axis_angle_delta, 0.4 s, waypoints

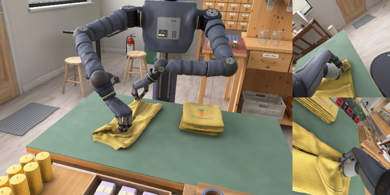R 626 -155 38, 5 -2 -100, 35 94 0, 0, tips 15 45 122, 23 56 125, 3 57 125, -13 52 122, -28 54 109. L 320 -118 38, -9 1 -100, 8 100 0, 0, tips 16 -47 120, 16 -59 126, 4 -55 124, -12 -52 122, -27 -54 110. Base. Camera 1471 15 583, -90 -8 -43, -11 99 3

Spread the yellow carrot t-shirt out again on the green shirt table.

right position: 0.0 -0.4 1.5; gripper: 0.0; thumb: 0.5 2.8 -1.6; index: -0.3 -1.7 -0.7; middle: 0.1 -1.0 -0.4; ring: 0.0 0.1 0.0; little: 0.1 -0.1 0.0
left position: 0.0 0.0 0.0; thumb: 0.3 -2.3 -1.3; index: 0.3 2.2 -0.9; middle: 0.1 0.8 -0.4; ring: 0.0 0.0 0.0; little: 0.0 -0.1 0.0
base: 0.0 0.0 0.0
